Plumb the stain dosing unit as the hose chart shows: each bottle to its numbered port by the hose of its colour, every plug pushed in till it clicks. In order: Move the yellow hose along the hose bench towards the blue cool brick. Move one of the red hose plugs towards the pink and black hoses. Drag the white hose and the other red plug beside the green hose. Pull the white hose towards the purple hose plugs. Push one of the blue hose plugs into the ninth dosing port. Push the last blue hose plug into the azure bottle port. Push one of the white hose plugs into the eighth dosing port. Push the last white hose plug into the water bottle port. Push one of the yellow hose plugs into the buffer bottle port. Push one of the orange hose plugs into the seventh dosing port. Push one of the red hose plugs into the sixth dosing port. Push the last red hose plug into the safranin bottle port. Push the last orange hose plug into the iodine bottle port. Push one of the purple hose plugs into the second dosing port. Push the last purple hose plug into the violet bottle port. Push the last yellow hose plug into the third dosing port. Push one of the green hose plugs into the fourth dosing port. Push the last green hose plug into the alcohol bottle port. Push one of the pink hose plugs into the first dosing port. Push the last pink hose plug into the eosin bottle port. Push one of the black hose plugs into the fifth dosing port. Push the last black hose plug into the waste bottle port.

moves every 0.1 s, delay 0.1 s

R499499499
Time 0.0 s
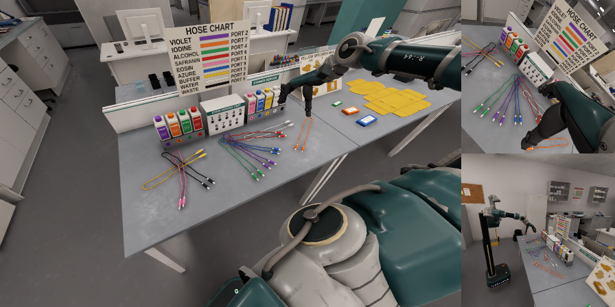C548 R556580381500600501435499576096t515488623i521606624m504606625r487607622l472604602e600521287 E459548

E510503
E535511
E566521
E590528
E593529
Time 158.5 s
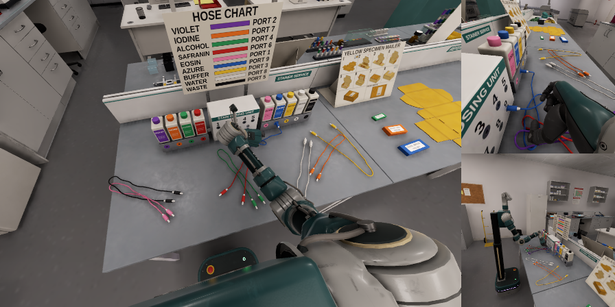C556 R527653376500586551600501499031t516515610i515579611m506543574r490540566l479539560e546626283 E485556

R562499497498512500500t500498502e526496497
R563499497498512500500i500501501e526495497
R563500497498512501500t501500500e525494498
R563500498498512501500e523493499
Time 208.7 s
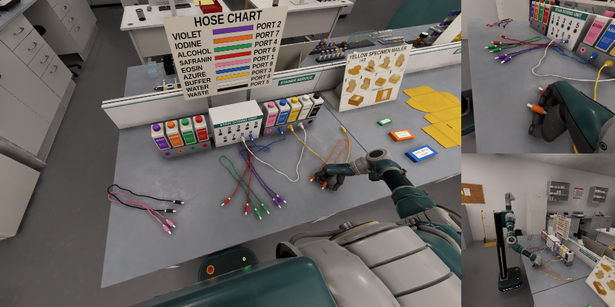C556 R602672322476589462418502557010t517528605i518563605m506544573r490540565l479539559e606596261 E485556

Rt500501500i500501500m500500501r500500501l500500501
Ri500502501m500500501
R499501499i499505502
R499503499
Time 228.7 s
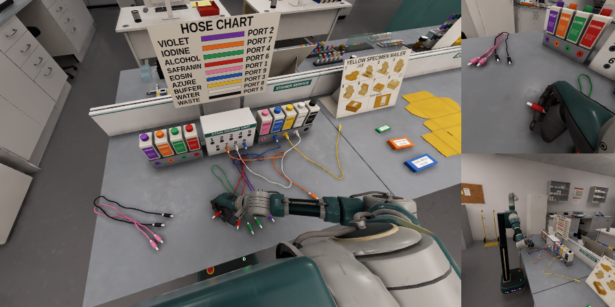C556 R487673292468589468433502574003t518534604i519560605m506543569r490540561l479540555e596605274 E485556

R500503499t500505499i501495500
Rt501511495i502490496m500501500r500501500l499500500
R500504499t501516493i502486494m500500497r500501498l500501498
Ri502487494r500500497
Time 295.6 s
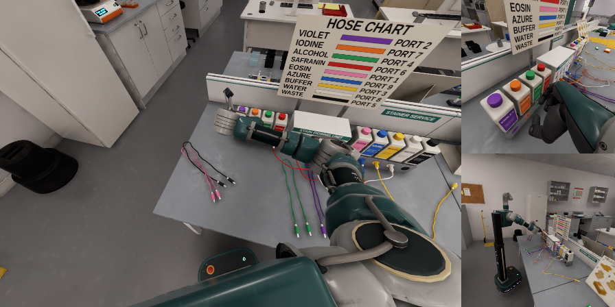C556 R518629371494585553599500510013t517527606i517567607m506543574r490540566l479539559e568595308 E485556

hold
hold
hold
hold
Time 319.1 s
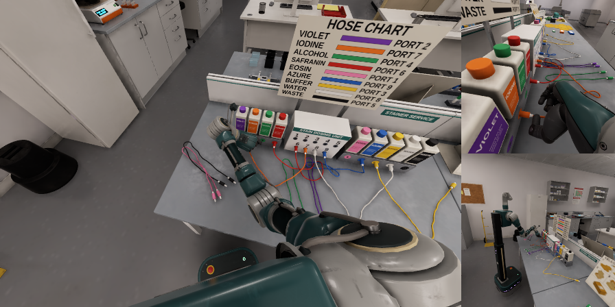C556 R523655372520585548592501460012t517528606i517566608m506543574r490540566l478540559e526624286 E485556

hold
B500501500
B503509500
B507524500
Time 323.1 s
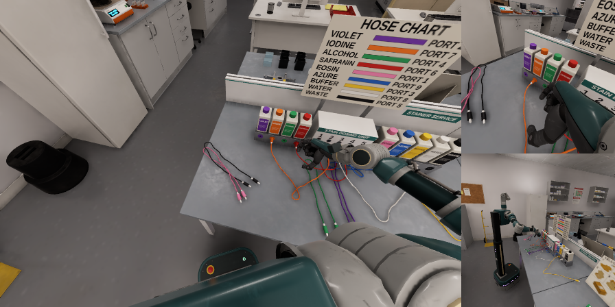C556 R569637336455589495490500600040t515509617i515585617m506543574r490540566l479539560e619572239 E485556

R518498483500474500500e491526496
R517501483500475500500e494518502
R517502483500476500500e498507508
R517504483500477500500
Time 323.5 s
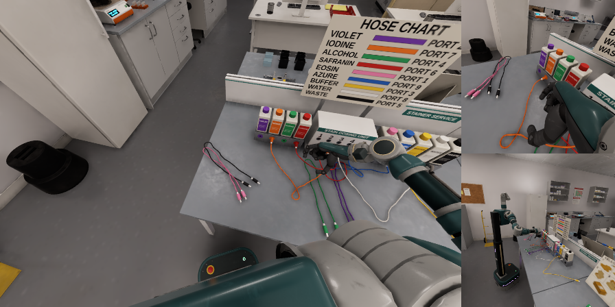C556 R577637329459589481457500590040t515509617i515585617m506543574r490540566l479539560e616581237 E485556

R517504484500479500500
R515505485500480499500
R515505485500481499500
R514506485499482499500
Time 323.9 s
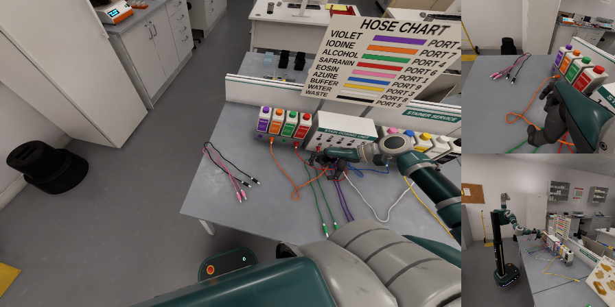C556 R584639322467589470433500574040t515509617i515585617m506543574r490540566l479539560e616581240 E485556

R514507485499483500500
R514506486499483500500e503491514
R514506485500483500500
R514506485500482499500
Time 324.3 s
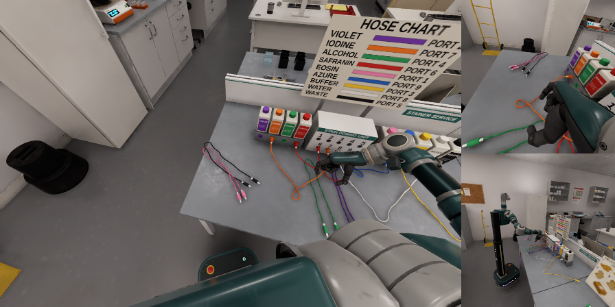C556 R591641316475589462417500555040t515509617i515585617m506543574r490540566l479539560e617580245 E485556

R513506485500482499500
R514506485499483499500
R514506485499483500500
R514506485500483500500e502489514
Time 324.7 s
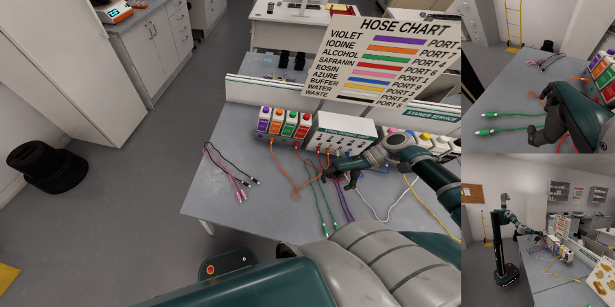C556 R597644310485589457406501534040t515509617i515585617m506543574r490540566l479539560e617577249 E485556

R513506485500482499500e503485515
R514506484500482499500
R514506484500483500500
R514506484500483500500
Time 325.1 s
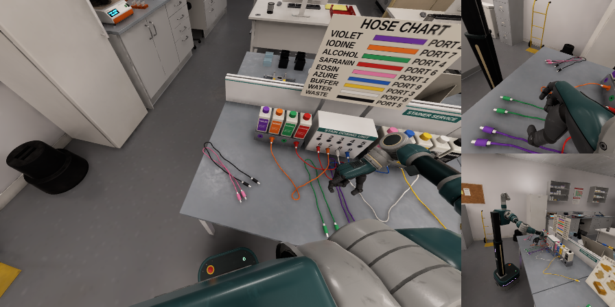C556 R604647304497589455400501509040t515509617i515585617m506543574r490540566l479539560e618573254 E485556

R513505485500483499500
R514505485500482499500
R513505484500483500500
R513506484500483500500
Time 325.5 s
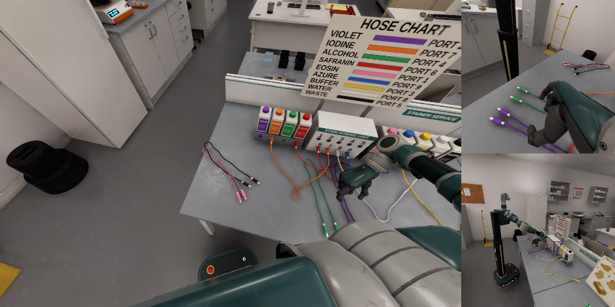C556 R610650299508589456401501485040t515509617i515585617m506543574r490540566l479539560e618571256 E485556

R514506484500483499500
R514505484500482499500
R514505484500482500500e501493503
R513510484500483500500
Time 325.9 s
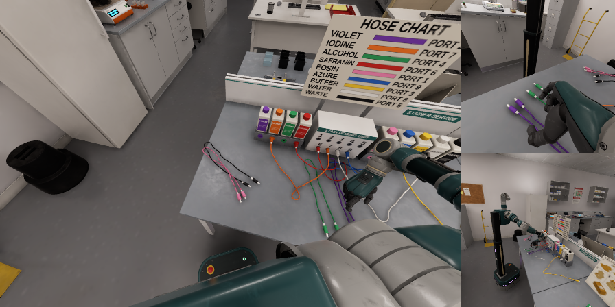C556 R617652293519589459408502461040t515509617i515585617m506543574r490540566l479539560e618570257 E485556

R511514486500485499500
R507512491500490499500
hold
hold
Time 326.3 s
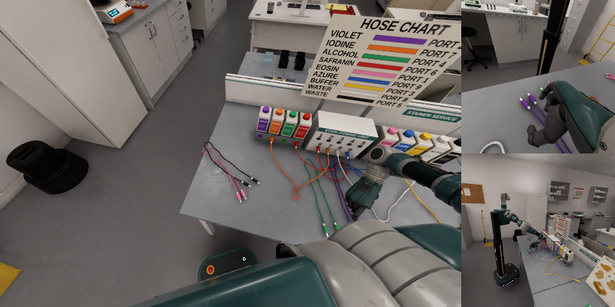C556 R621657289526589463416502446040t515509617i515585617m506543574r490540566l479539560e618569258 E485556

hold
hold
R503505489500508500500
R508511480500515500500
R511516474500519500500
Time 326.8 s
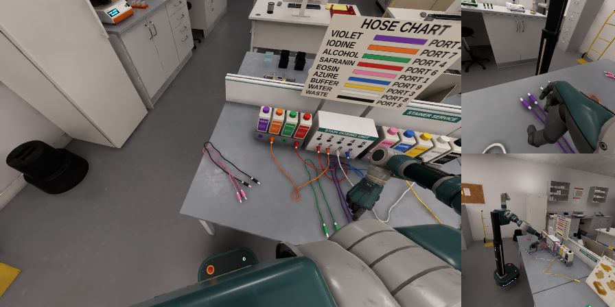C556 R622659287524589461413502451040t515509617i515585617m506543574r490540566l479539560e619570257 E485556

R509516477501517500500
R505517484500512500500
R502517492500506500500
R499515497
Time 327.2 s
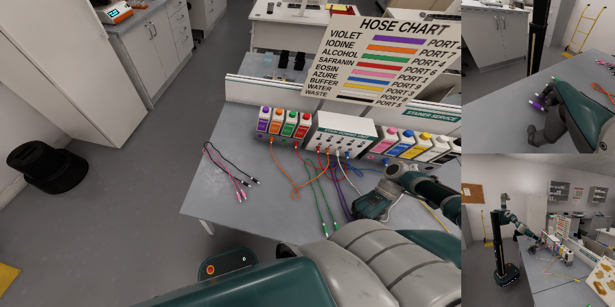C556 R625666279515589457404501470040t515509617i515585617m506543574r490540566l479539560e618575251 E485556

R496512498
R492506497
R489502496
R487503494
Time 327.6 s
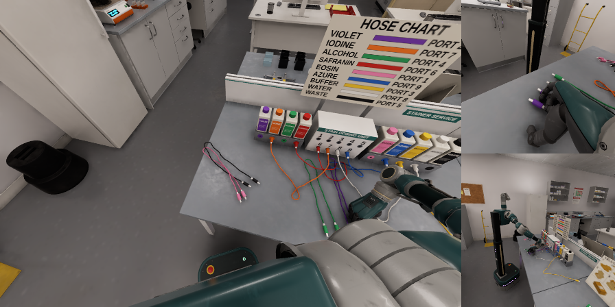C556 R624669279514589457404501471039t515509617i516583617m506543574r490540566l479539560e617579251 E485556

R488503495t499500500i498503501
R492502496
hold
Ri498505501
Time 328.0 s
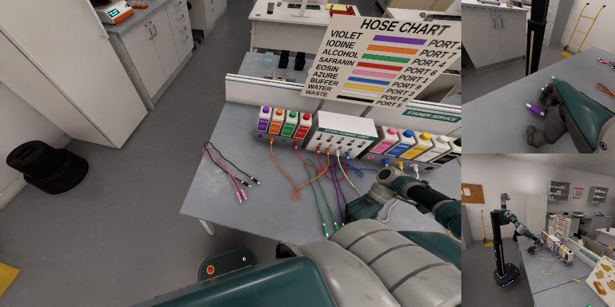C556 R621669278514589457404501471039t516508616i515581617m506543574r490540566l479539560e617578249 E485556

R498502498i499506501
Ri499507501
Rt499504496i500502496
Rt500509490i501495491
Rt501512491i501490492
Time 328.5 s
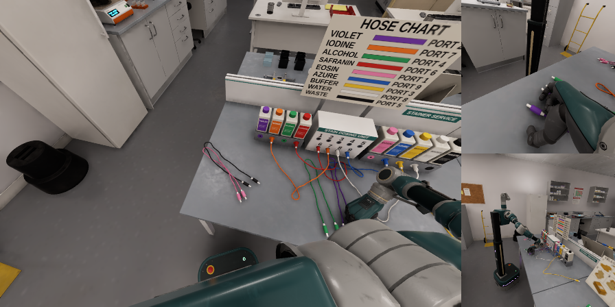C556 R621669278514589457404501471039t516509616i515583616m506543574r490540566l479539560e617578249 E485556

R499499498t501511494i501489495
Rt501510498i501491499
R499499499t501508499
Rt501504500
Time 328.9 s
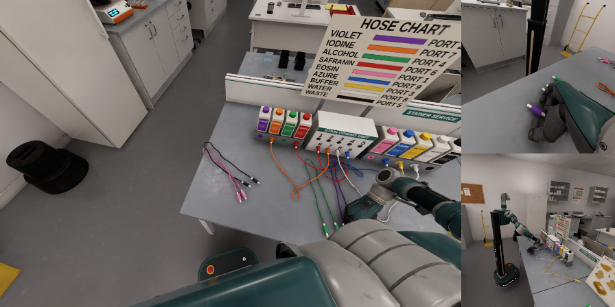C556 R620670277514589457404502471019t516523607i517571608m506543574r490540566l479539560e617578248 E485556

Rt501505498i502490496m500500498r500500498l500500498
Rt500496500i500498500m501500500r499500500l500500499
Rt500500501m500500501
Rt501507498i501494498m500500499r500501499
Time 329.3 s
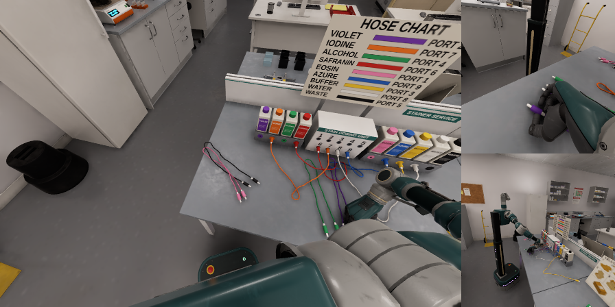C556 R620670277515589457404502471010t517528605i518563606m506543573r490540565l479539559e617578249 E485556

R499501499t500501500i500501500m500500501r500501500l500500501
R499503498t500499500
R499503498m500500501r500500501
R499502499
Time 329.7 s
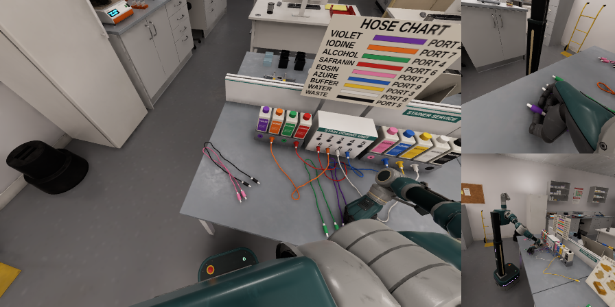C556 R620671277514589457404501471010t517529606i518564607m506543574r490541566l479539560e617578249 E485556

R499501499
R499500499
hold
hold
hold
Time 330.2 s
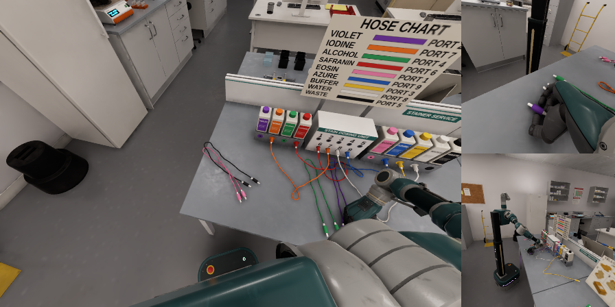C556 R621672277515589457404502471012t517528606i518566607m506543574r490540566l479539560e617579249 E485556

hold
R499501499
R499503499
hold
R499502499
hold
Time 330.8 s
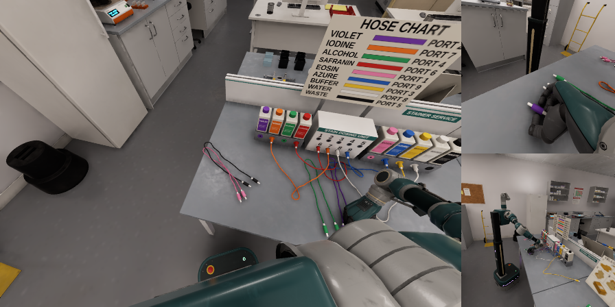C556 R621672277515589457404501471012t518528606i518566607m506543574r490540566l479539560e617580249 E485556

hold
Ri499501502
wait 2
Rt500505500i500496501
hold
Ri500495500
Ri501496500
Ri500496501
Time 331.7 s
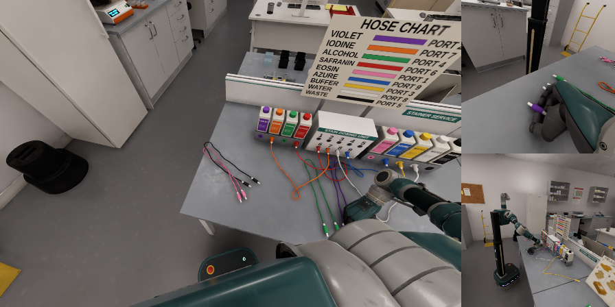C556 R621672277514589457404501471006t518532606i518562607m506543574r490540566l479539560e617580249 E485556

Rt499502501i500496501
Rt500500499i500499500
Rt500507496i501493496m500500498r500500497l500501498
Rt501514492i502488492m500500497l501500497
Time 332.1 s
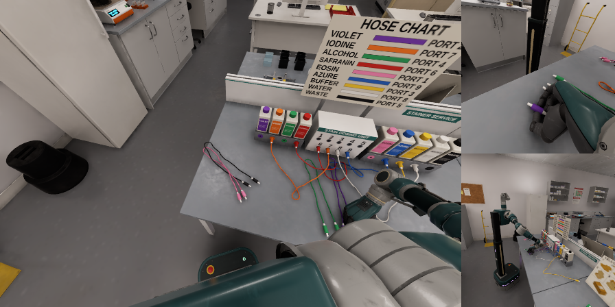C556 R621672277514589457404501471003t518533606i518559607m506543574r490540566l479539560e617580249 E485556

Rt501515493i502487493m500500497r500500497l501500497
R499498499t502515493i503486493m500500497r500500497l501501497e501497503
R499493499t502514494m500500497r500500497l501500497
R500486499t503514493m500500497r500500497l500500498
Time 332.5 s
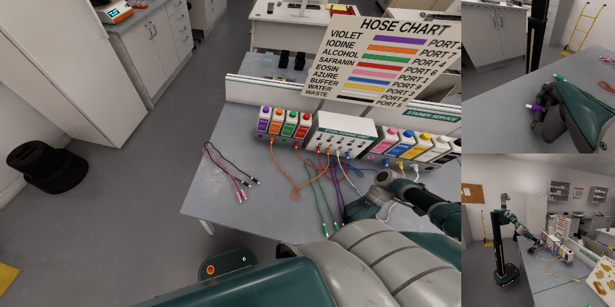C556 R621672277514589457404501471000t517535605i524557606m506543571r490540563l479539556e617579249 E485556

R499479499t503510495i501490495m500500497r500500497l500500498
R499474498500501500500t502506497i501494497m500500497l500500498
R498471499t502505497m500500497r500501497l500501498
R499476499500500500500m500500497l500501498
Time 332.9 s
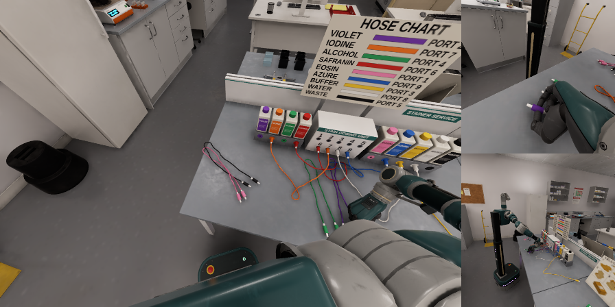C556 R621665277514589457404502471001t517535605i519558607m506543567r490540559l479540553e619572248 E485556

R499487499t501507497
R499496499t501508496i502492496m500501498r499501499l500501499
Rt501506497i501494497
R499499499m500501499r500501499l500501499
